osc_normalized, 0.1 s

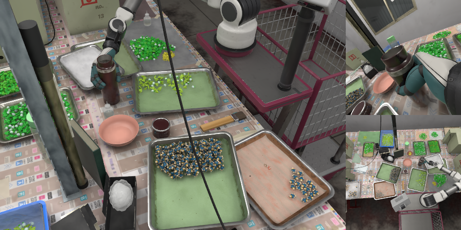R 813 -87 110, -8 86 -50, 100 9 0, 45, tips 15 16 123, 20 74 124, 4 79 125, -12 84 121. Camera 985 873 887, -29 -64 -71, -91 40 0

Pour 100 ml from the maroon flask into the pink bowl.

[0.003, -0.009, 0.044, 0.000, 0.000, 0.000, 0.37, 0.000, 0.000, 0.000, 0.000, 0.000, 0.000, 0.000, 0.000, 0.000, 0.000, 0.000, 0.000]
